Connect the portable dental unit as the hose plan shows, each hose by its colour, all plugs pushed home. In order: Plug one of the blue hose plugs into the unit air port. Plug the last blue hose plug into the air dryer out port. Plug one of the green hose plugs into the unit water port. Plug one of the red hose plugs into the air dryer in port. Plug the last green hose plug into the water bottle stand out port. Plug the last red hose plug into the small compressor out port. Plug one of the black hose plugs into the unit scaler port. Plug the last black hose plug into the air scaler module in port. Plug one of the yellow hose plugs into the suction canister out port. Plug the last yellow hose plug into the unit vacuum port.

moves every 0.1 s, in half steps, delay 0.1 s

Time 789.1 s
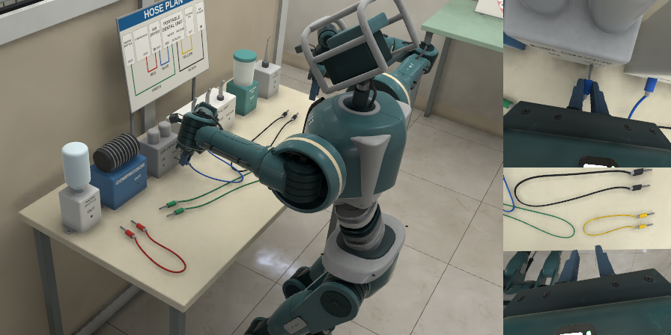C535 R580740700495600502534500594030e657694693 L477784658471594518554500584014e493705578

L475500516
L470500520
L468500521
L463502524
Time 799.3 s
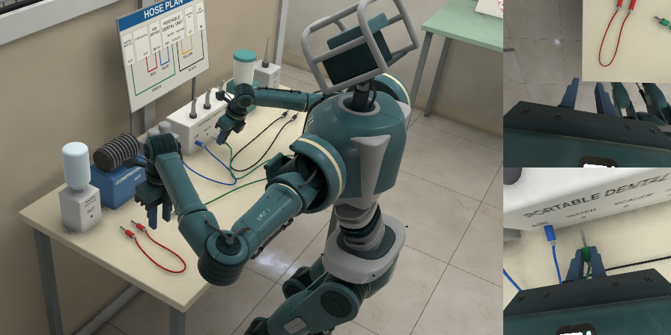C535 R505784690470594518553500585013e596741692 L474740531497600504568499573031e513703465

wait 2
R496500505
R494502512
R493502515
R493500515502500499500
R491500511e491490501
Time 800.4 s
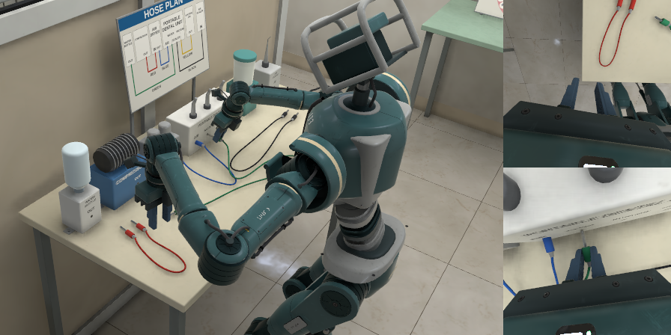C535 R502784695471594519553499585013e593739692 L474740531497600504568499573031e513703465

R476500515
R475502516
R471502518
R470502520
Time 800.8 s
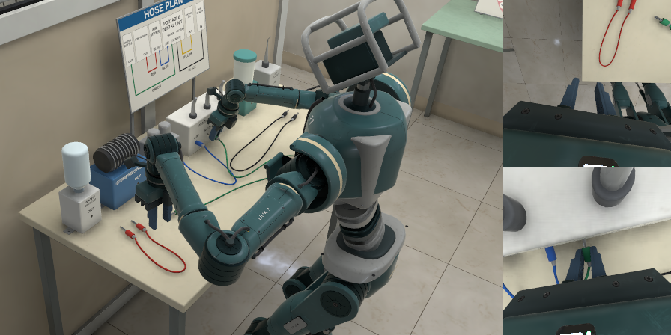C535 R498784697472594518553499585013e589739691 L474740531497600504568499573031e513703465

R466502522
R478502514
R481502511
R492502506
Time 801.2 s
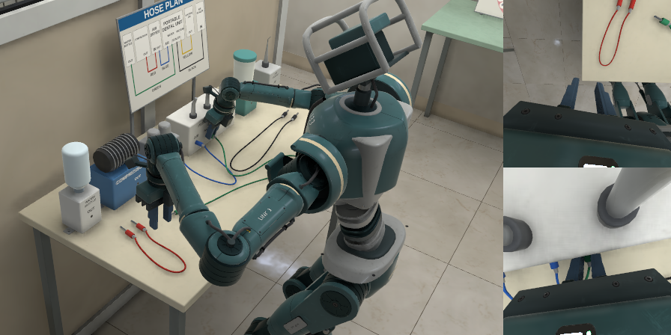C535 R496784699473595518553499585013e585738689 L475740531496600504568499573031e513703465

R502502499
R503502498
hold
hold
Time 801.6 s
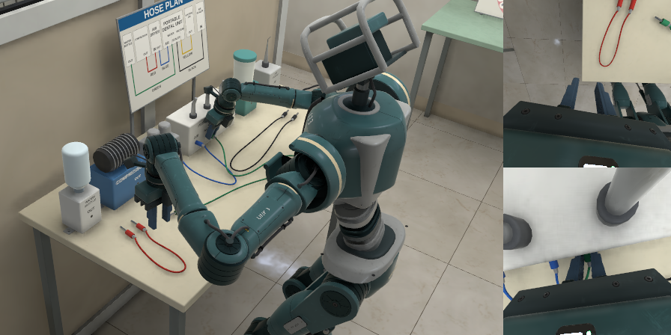C535 R496784699471594519553499585013e587739690 L474740531497600504568499573031e513703465

hold
R503502498500498500517 L496506508
R503500498 L492514520502500503500
R508490494 L487528539504500505500
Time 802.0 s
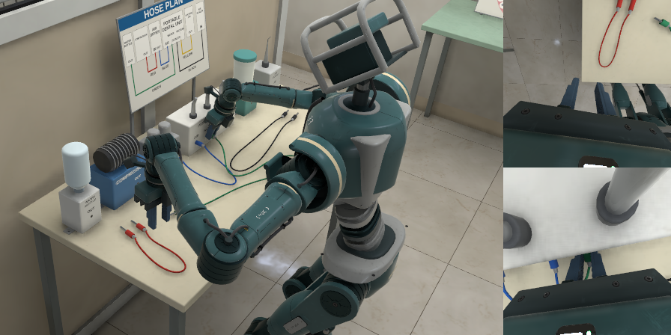C535 R496784698471594518552500585019e587739690 L474741532496600504568499573031e513703466

R513476493 L479538557506498508500
R527462493499500498500 L473548572507498510500
R541450492 L470554578510498510500
R561444493496496495500 L470558581510498510500e449468549
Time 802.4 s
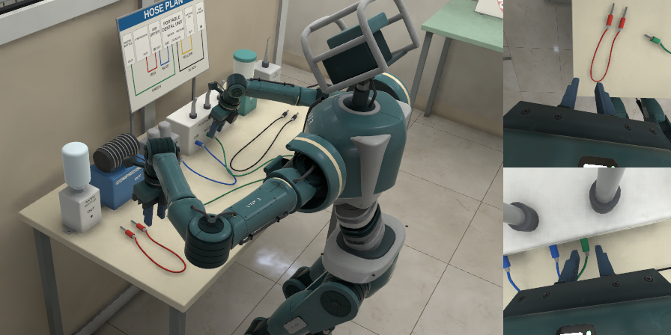C535 R502776697471594518552499585030e592737693 L468752548490599510568500574031e503697473

R579444497495494494500 L469558584510498510500e445470560
R594450503494494492500 L468556585509498513500e445486564
R602456505493494490500 L469558584509498513500
R602456505493492490500e582462524 L470558581510498510500
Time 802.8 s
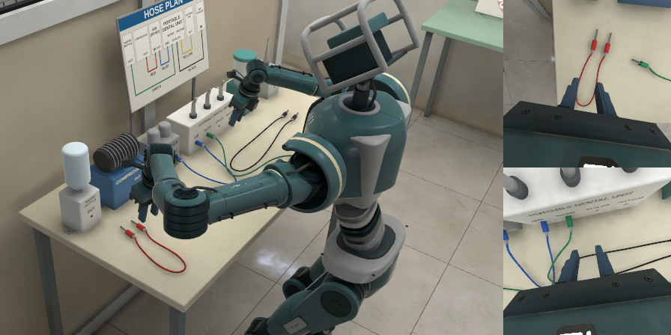C535 R519766697475596514549500587030e603733698 L462764564483597515567501574031e494693483

R602456505495492489500 L470556578510498510500
R604456506493492487500 L475556568510498510500
R604458506493492487500 L480550551509498509500
R604458506495492489500 L488538531
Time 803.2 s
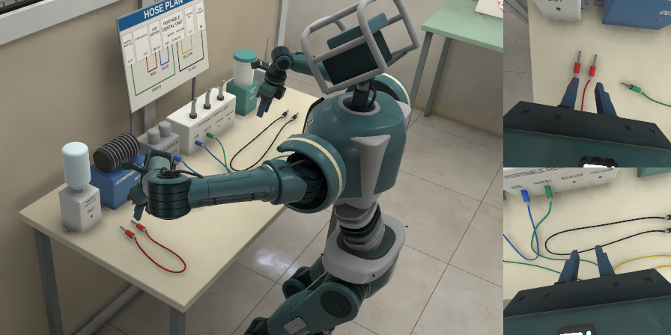C535 R541756698482598509543500590030e621724702 L457776580476595521566500575031e484694499

R604456506495492489500 L493524515502498503500
R604456506495492489500 L498512504
R599458507495492489500
R591462506495494489500 L500500500
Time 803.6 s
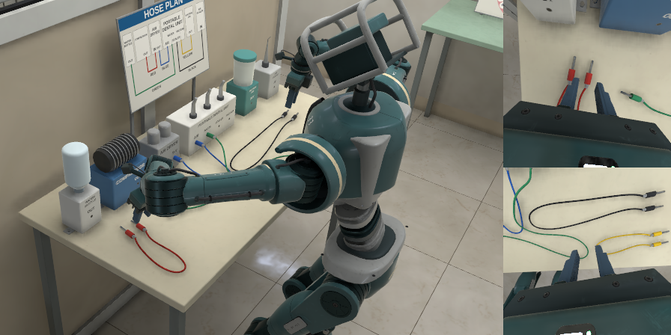C535 R564747700489599505538500593030e641711701 L455781583474594522565500576031e482697504

R578466505496494491500
R557476503497496492500
R535486504
R516494501
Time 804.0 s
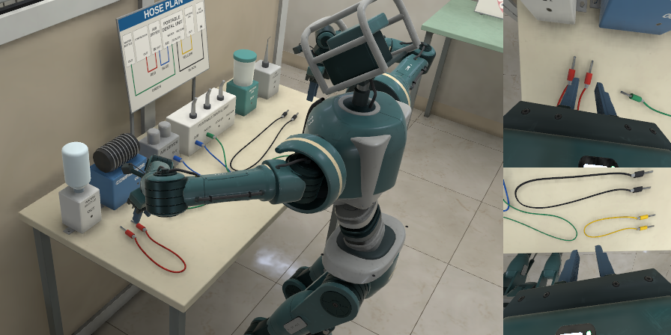C535 R579741701495600502535500594030e656695694 L455781583474594522565500576031e482697503

hold
R500500500
hold
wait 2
L498510504
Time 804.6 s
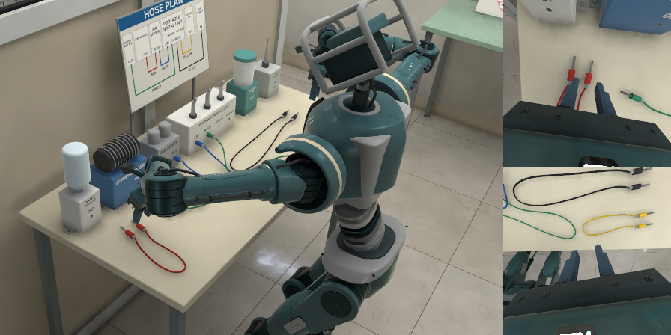C535 R580740701495600502535500594030e657693693 L455781583474594522565500576031e482697503

L495520506500502500500
L494534509
L494542509500502500500
L496540508
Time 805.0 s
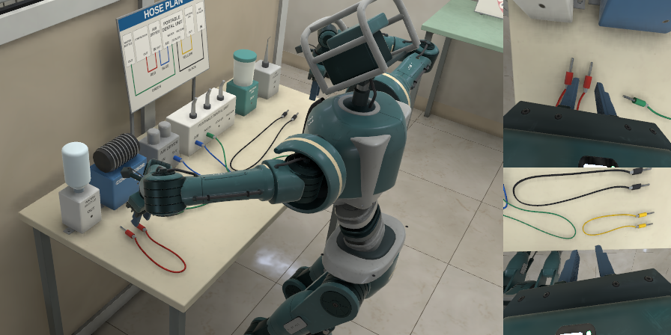C535 R580740701495600502535500594030e657693693 L454786585474594522566500575031e481699506

L496532505
L498520501
L500512500
hold
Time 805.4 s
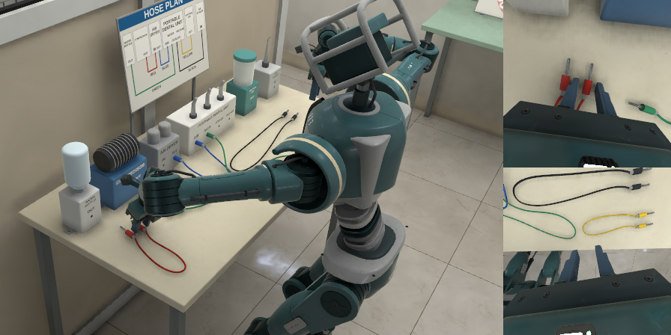C535 R580740701495600502535500594030e657693693 L454793586474594522566500575031e480702509

hold
L500500500500500500469
hold
hold
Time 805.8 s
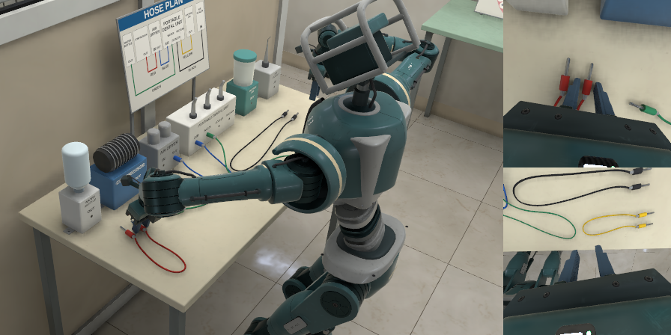C535 R580740701495600502535500594030e657693693 L454793586474594522566500575017e480702509

hold
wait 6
L500498500
L500488500e498488501
L502476503
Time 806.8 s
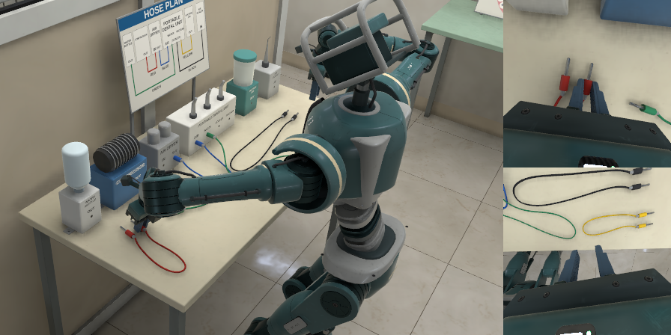C535 R580740701495600502535500594030e657693693 L454793586474594522566500575014e480702509

L509462516
L517450530500498500500
L528446549500494500500
L538448566501494502500
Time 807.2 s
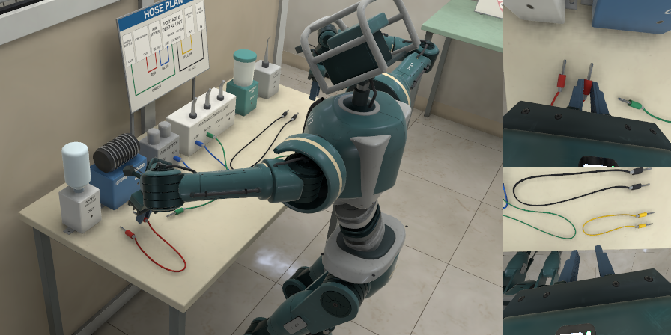C535 R580740701495600502535500594030e657693693 L456785589474594522566500575014e480698510

L545460576501494502500
L549472581500492500500
L551486587500492500500e493492589
L553498590500492500500e498498600
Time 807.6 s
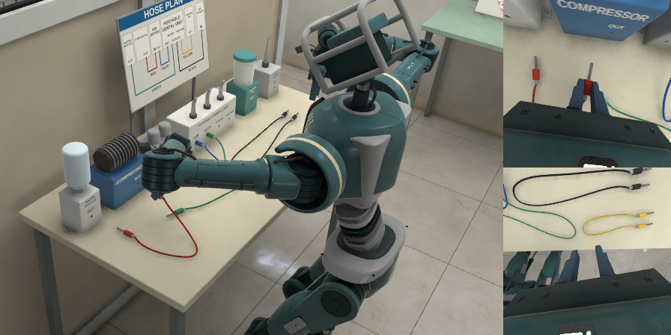C535 R580740701495600502535500594030e657693693 L465776605472594521562500579014e477695523

L553504590501492502500e504508598
L550510590503494500500e512514598
L537518589502494499500
L523522587500494500500
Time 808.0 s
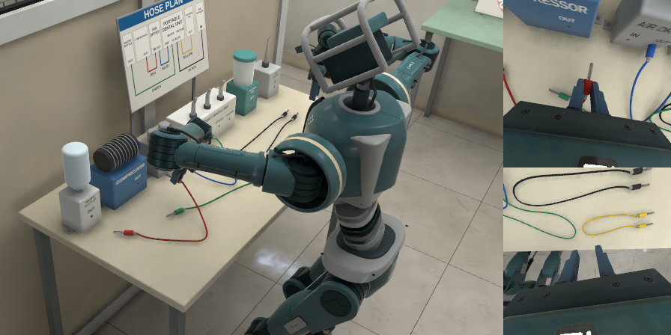C535 R580740701495600502535500594030e657693693 L477776625471594520557500582014e478696545

L506526577501496502500
L493524565503498500500
L487520547503498500500
L487512527
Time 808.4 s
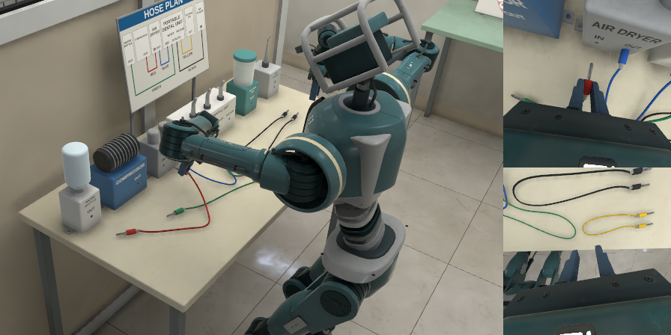C535 R580740701495600502535500594030e657693693 L479782642470594519554500584014e483702562

L491506511
L497502502500500500500
hold
hold
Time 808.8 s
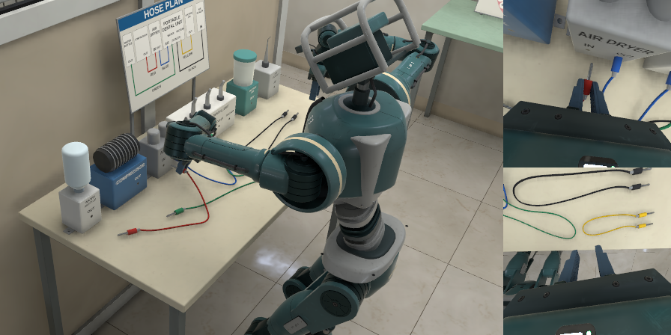C535 R580740701495600502535500594030e657693693 L477784646470593519553500585014e485704565

L492500499
L483502497501500502500
L479504495501500504500
L481504494
